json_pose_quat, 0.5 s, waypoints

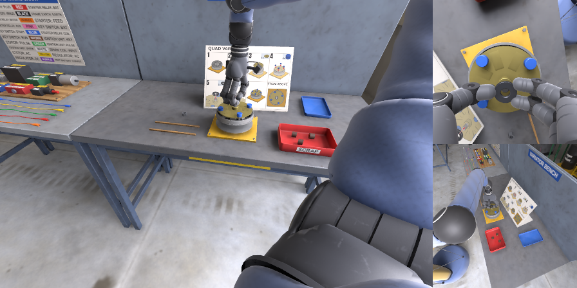R 585 -607 124, 0 1 -100, -23 97 1, 23, tips 0 -25 158, 15 21 160, -15 20 160. Base. Head -43 39. Camera 116 -67 483, 57 -53 -63, -68 -73 0
{"arm": {"position": [0.585, -0.607, 0.124], "rotation": [0.001, 0.116, -0.993, -0.006], "gripper": 0.023, "thumb": [0.000, -0.025, 0.158], "index": [0.015, 0.021, 0.160], "middle": [-0.015, 0.020, 0.160]}, "base": [0.000, 0.000, 0.000], "head": [-0.748, 0.677]}

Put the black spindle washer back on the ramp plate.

{"arm": {"position": [0.584, -0.609, 0.101], "rotation": [0.004, 0.116, -0.993, -0.004], "gripper": 0.004, "thumb": [0.000, -0.018, 0.155], "index": [0.015, 0.015, 0.157], "middle": [-0.015, 0.015, 0.158]}}
